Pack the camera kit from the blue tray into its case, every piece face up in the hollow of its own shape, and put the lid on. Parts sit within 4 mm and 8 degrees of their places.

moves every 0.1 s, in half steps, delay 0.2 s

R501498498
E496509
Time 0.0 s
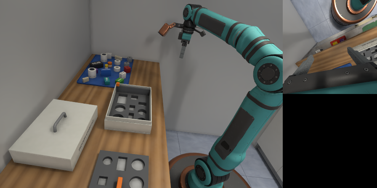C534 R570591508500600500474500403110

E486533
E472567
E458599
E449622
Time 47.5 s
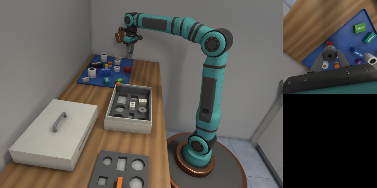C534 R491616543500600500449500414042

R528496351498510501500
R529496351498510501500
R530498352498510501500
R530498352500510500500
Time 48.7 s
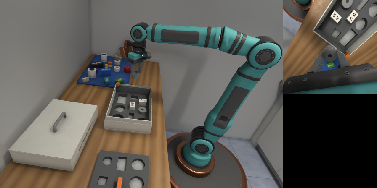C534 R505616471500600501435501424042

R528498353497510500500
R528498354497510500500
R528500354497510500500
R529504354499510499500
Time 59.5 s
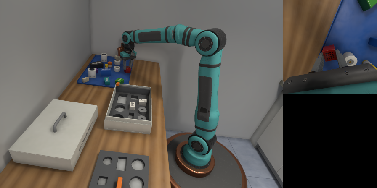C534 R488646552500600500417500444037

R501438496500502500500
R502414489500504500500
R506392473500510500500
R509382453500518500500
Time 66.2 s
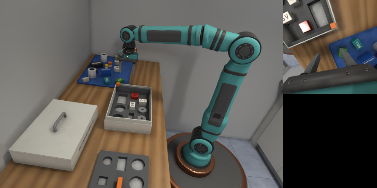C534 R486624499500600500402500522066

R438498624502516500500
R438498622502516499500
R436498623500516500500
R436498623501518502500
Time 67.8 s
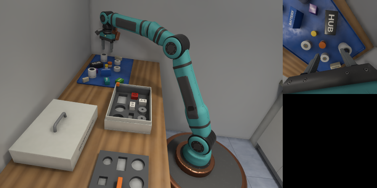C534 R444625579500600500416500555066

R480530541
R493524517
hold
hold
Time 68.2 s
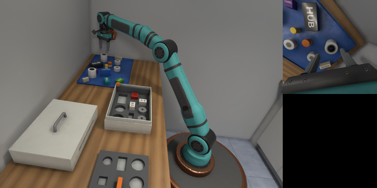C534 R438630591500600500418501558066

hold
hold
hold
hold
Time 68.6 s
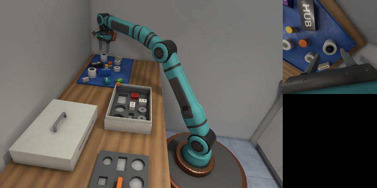C534 R438631591500600500418500558066

R501496494
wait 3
R500496497
hold
hold
R500508497
R500520497
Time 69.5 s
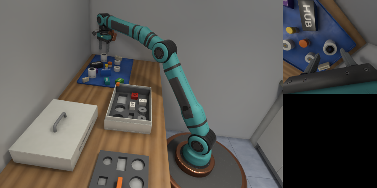C534 R438631591500600500418500558066

R500532497
R500534497
R500532497
R502530499
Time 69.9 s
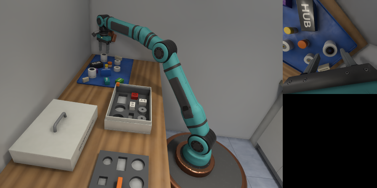C534 R438635590500600500418500558066

R502526499
R502522499
R500514497
R500504497
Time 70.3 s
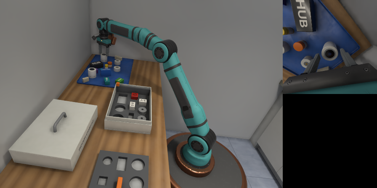C534 R438641591500600500418500558066

hold
hold
R503496498501500502483
hold
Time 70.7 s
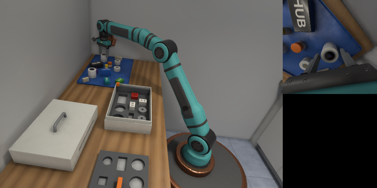C534 R438642590500600500418500558066

hold
R500496497500500500500
hold
R500498497500500500494
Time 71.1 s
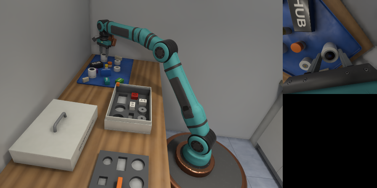C534 R438642590500600500418500558053

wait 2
R502482499
R502466499
R503434493
R506406484
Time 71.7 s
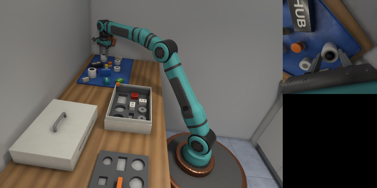C534 R438641591500600500418500558053

R510384466500502500500
R515378445
R524390419500504500500
R530408397
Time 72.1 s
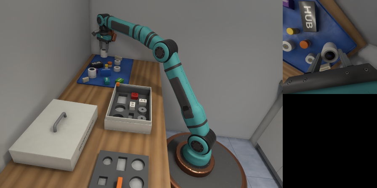C534 R439624586500600500419500558053

R535432378
R537454367500502500500
R540474362
R540486359500504500500
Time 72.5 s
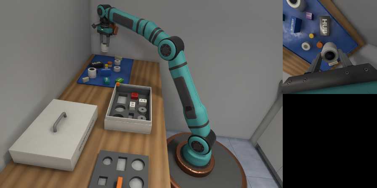C534 R443613571500600500419500559053

R541492357
R540496357
R541496359500502500500
R540496358499504498500
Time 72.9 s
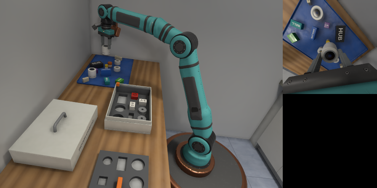C534 R449611548500600501421499561053

R540496358
R541496357
R541496358500502500500
R541496358
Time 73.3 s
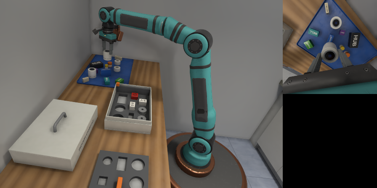C534 R456611525500600501422500562053

R540496358498504501500
R541498359
R540498359
R541496360500502500500
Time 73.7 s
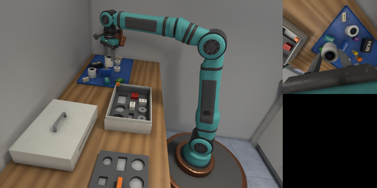C534 R462611502500600501423499563053

R539496359500502500500
R540496360
R539498360497502500500
R542498360497504500500
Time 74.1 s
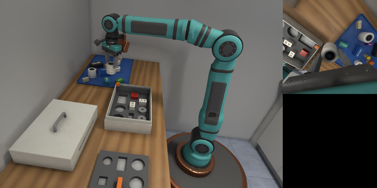C534 R469611479500600501423499564053

R540496359
R541496360
R540498360500502500500
R539500360
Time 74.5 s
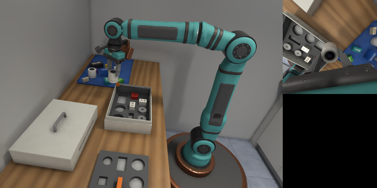C534 R475611455500600501425499566053

R540502361499504498500
R540508364
R535516377
R529526395
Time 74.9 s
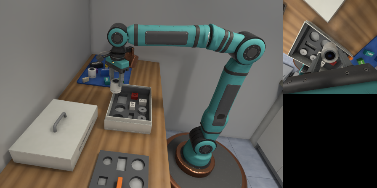C534 R481612432500600501426499567053

R520530430499500501500
R512530462
R505522487
hold
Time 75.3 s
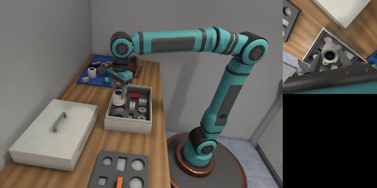C534 R486617416500600501426499567053

hold
hold
hold
hold
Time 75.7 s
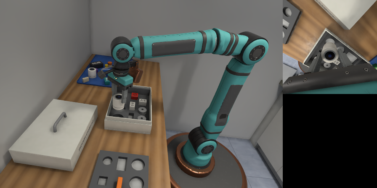C534 R486619415500600500426500567053

hold
R503498503
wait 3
R501512501
R501528501
R501556501
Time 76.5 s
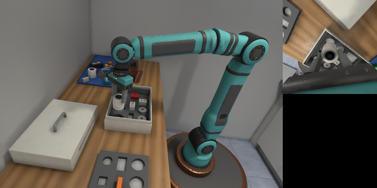C534 R486620416500600500426500567053

R503574500
R503578500
R503570500
R503554500
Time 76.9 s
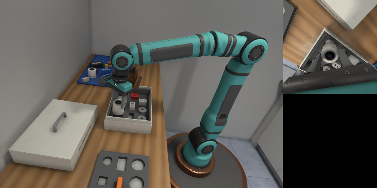C534 R486632416500600500426500567053

R503544500
R501534501
R501528501
R501518501
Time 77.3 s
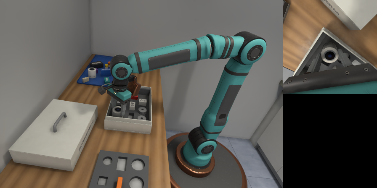C534 R486639416500600500426500567053

hold
hold
R503500500
hold
hold
R501498501
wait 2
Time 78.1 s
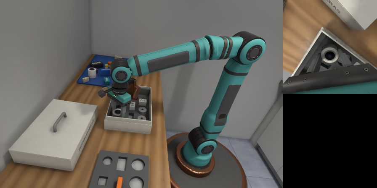C534 R486641416500600500426500567053

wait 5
R503498500500500500510
R503498500500500500506
hold
hold
R501494501
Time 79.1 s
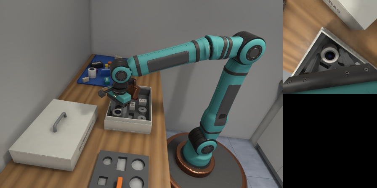C534 R486641416500600500426500567059

R501484501
R503470500
R503452500
R498438507
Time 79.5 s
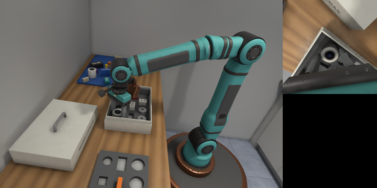C534 R486639416500600500426500567059

R490438531
R479448560500502500503
R467464592
R458474614500504500500
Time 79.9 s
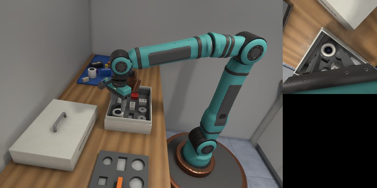C534 R485630420500600500426500567061

R454484627500504500500
R451490630500504500500
R451496631501504501500
R451496632501504501500
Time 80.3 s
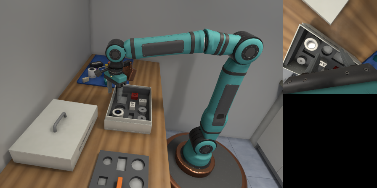C534 R477627439500600499427501569062

R452498632501504501500
R450498632501504501500
R451500632503504500500
R451498633503506500500
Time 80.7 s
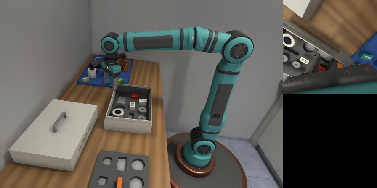C534 R469627460500600499429501570062

R451498632
R450498633500506500500
R450500632
R449500631501504501500
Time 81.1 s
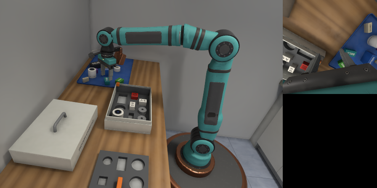C534 R460627482500600500431500572062

R450500632501504501500
R452498630501504501500
R450498631501504501500
R452498630503504500500
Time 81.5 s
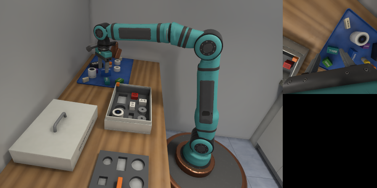C534 R450627506500600499433501574062

R451498628503504500500
R451498630500506500500
R450500629
R451504630500504500500
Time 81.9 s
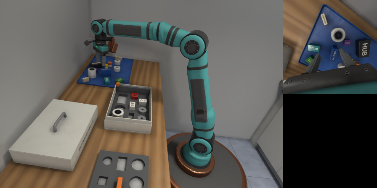C534 R443627525500600500434500575062

R450508629502504501500
R453514623
R460526607502504501500
R468536585
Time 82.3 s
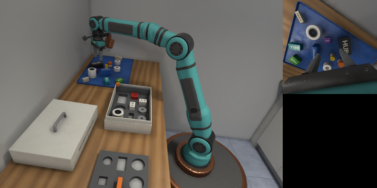C534 R435628547500600499436501577062

R481538552
R491532524
R499520507
hold
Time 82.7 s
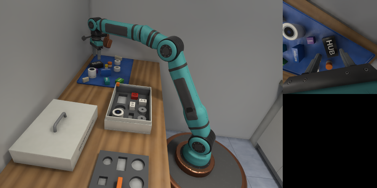C534 R430634558500600499437500578062

R501502498
hold
hold
hold
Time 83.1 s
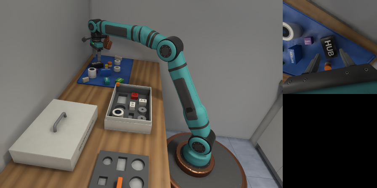C534 R430636558500600500437500578062

hold
R501496496
R499496494
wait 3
R500508497500498500500
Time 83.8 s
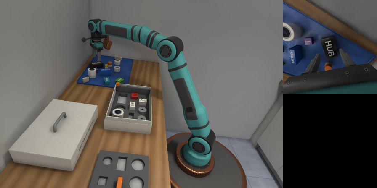C534 R430636558500600500437500578062

R500522497500496500500
R498534496
R500538497
R500534497
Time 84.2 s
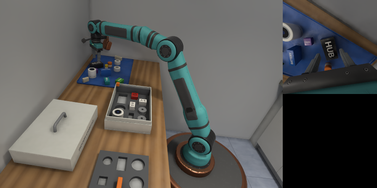C534 R430639558500600500436500577062

R501532498
R501526498
R501522498
R501514498
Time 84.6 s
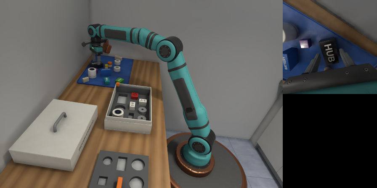C534 R430646558500600500436500577062

hold
hold
hold
R501496498500498500483
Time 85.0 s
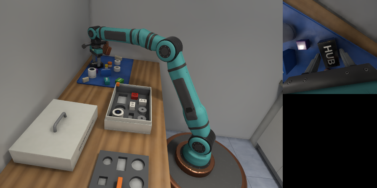C534 R430647558500600500436500577062

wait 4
R503498497500500500493
R503498497500500500504
hold
hold
hold
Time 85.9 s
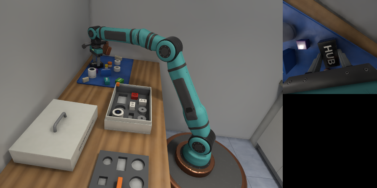C534 R430647558500600500435500576049

hold
R500484497
R500468497
R501440496502492501500
R506422492502480501500
R508420488502468501500
R508428486500458500500
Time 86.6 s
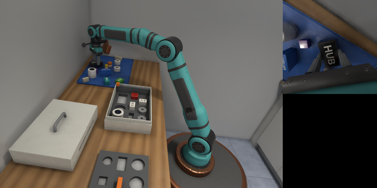C534 R430640558500600500432500573049

R509440483500454500500
R511446480500452500500
R515450476500452500500
R518452472500450500500
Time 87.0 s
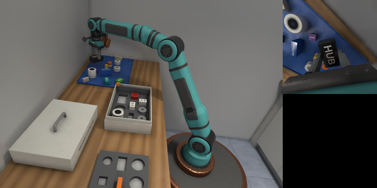C534 R431631556500600500418500557049

R517456468500450500500
R519460465500450500500
R522464462500452500500
R524468460500452500500
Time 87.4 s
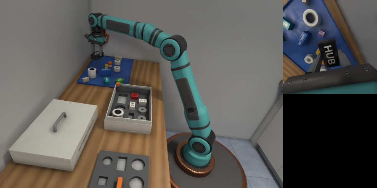C534 R433624552500600500405500532049

R525472458500452500500
R526474456500452500500
R527478456500452500500
R526482454500450500500
